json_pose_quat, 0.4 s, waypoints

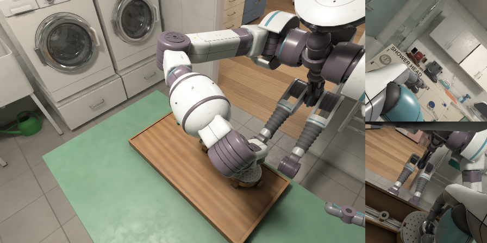R 611 54 76, -5 -1 -100, -99 13 5, 12, tips 23 35 132, 26 82 135, 9 54 86. L 759 310 276, 49 -85 -19, -87 -49 -7, 119, tips 21 13 152, 30 -130 154, 6 -130 154. Camera 1011 208 701, -46 -52 -71, -72 69 -5
{"right": {"position": [0.611, 0.054, 0.076], "rotation": [0.022, 0.659, -0.752, -0.013], "gripper": 0.012, "thumb": [0.023, 0.035, 0.132], "index": [0.026, 0.082, 0.135], "middle": [0.009, 0.054, 0.086]}, "left": {"position": [0.759, 0.310, 0.276], "rotation": [0.297, 0.655, -0.409, 0.562], "gripper": 0.119, "thumb": [0.021, 0.013, 0.152], "index": [0.030, -0.130, 0.154], "middle": [0.006, -0.130, 0.154]}}

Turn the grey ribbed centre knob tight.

{"right": {"position": [0.612, 0.056, 0.076], "rotation": [0.012, 0.435, -0.900, -0.018], "gripper": 0.000, "thumb": [0.025, 0.046, 0.129], "index": [0.027, 0.072, 0.131], "middle": [0.009, 0.054, 0.079]}, "left": {"rotation": [0.296, 0.655, -0.409, 0.563]}}
